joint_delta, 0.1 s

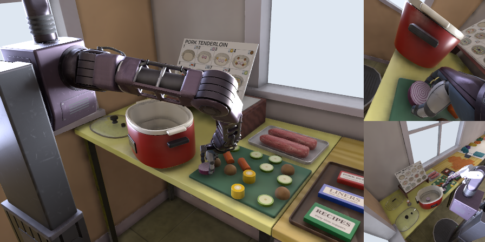R joints 66 79 -115 97 139 -25 -80, 340 -312 35, -11 9 -99, 60 80 0, 33, tips 13 9 105, 13 71 105, 5 37 55, -8 34 49, -18 33 44. Torso joints 801. Base. Camera -389 -758 628, 73 54 -43, 56 -82 -8

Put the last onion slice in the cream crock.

R579519509524411399572485t501512499i501489500m500501498r500501498l500501499
